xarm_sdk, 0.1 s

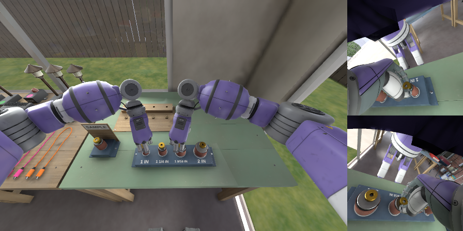R 379 -31 96, 0 0 -100, -93 36 0, 18, tips 15 31 124, 23 64 125, 6 64 125, -10 40 64. L 378 124 96, 0 0 -100, 93 37 0, 19, tips 17 -30 124, 24 -64 125, 5 -64 124, -10 -43 56. Base. Head 0 48. Camera 151 0 528, 67 0 -74, 0 -100 0
right.set_servo_cartesian([379.2, -31.4, 96.0, -179.8, 0.1, -111.3])
right.set_gripper_position(161)
right.move_thumb(14.6, 30.6, 123.9)
right.move_index(23.5, 63.8, 125.2)
right.move_middle(6.5, 63.8, 124.7)
right.move_ring(-9.6, 40.5, 64.4)
left.set_servo_cartesian([377.6, 123.6, 95.6, 179.9, 0.0, 111.8])
left.set_gripper_position(165)
left.move_thumb(17.0, -30.3, 123.8)
left.move_index(23.7, -64.4, 124.6)
left.move_middle(5.3, -63.6, 124.3)
left.move_ring(-10.2, -42.9, 55.9)
base.move(0.0, 0.0, 0.0)
head.move(-0.1, 48.0)

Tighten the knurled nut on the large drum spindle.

right.set_servo_cartesian([378.2, -31.4, 96.0, -179.8, 0.1, -139.8])
right.set_gripper_position(20)
right.move_thumb(17.1, 47.3, 118.3)
right.move_index(22.6, 55.9, 122.4)
right.move_middle(5.4, 56.7, 122.0)
right.move_ring(-9.6, 40.5, 61.4)
left.set_servo_cartesian([376.6, 123.7, 95.7, 179.9, 0.0, 139.8])
left.set_gripper_position(186)
left.move_thumb(17.4, -30.1, 123.8)
left.move_index(23.7, -66.4, 124.6)
left.move_middle(5.3, -65.1, 124.1)
left.move_ring(-10.2, -42.2, 56.5)
base.move(-0.2, 0.2, 0.0)
